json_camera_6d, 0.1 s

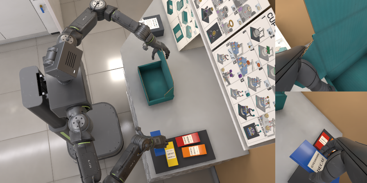R 105 266 1428, 1 35 94, 97 -22 7, 49, tips 13 9 105, 18 70 105, 3 71 105, -11 71 102, -23 67 92. L 130 -197 1571, 4 67 74, -100 9 -2, 67, tips 13 0 105, 17 -79 105, 3 -79 105, -11 -80 102, -23 -79 90. Base. Camera 1534, -1 -35 -94
{"right": {"position": [0.105, 0.266, 1.428], "rotation": [-0.235, -0.911, 0.339, 0.972, -0.224, 0.072], "gripper": 0.049, "thumb": [0.013, 0.009, 0.105], "index": [0.018, 0.070, 0.105], "middle": [0.003, 0.071, 0.105], "ring": [-0.011, 0.071, 0.102], "little": [-0.023, 0.067, 0.092]}, "left": {"position": [0.130, -0.197, 1.571], "rotation": [0.080, 0.736, -0.673, -0.996, 0.086, -0.025], "gripper": 0.067, "thumb": [0.013, 0.000, 0.105], "index": [0.017, -0.079, 0.105], "middle": [0.003, -0.079, 0.105], "ring": [-0.011, -0.080, 0.102], "little": [-0.023, -0.079, 0.090]}, "base": [0.000, 0.000, 0.000]}

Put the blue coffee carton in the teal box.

{"right": {"position": [0.104, 0.266, 1.428], "rotation": [-0.235, -0.911, 0.339, 0.972, -0.224, 0.073], "gripper": 0.034, "thumb": [0.014, 0.024, 0.103], "index": [0.017, 0.061, 0.104], "middle": [0.003, 0.067, 0.104], "ring": [-0.011, 0.069, 0.102], "little": [-0.023, 0.067, 0.092]}, "left": {"position": [0.143, -0.177, 1.564], "rotation": [0.038, 0.735, -0.677, -0.999, 0.047, -0.004], "gripper": 0.067, "thumb": [0.013, 0.001, 0.105], "index": [0.017, -0.078, 0.105], "middle": [0.003, -0.079, 0.105], "ring": [-0.011, -0.080, 0.102], "little": [-0.024, -0.081, 0.090]}, "base": [0.000, 0.000, 0.000]}
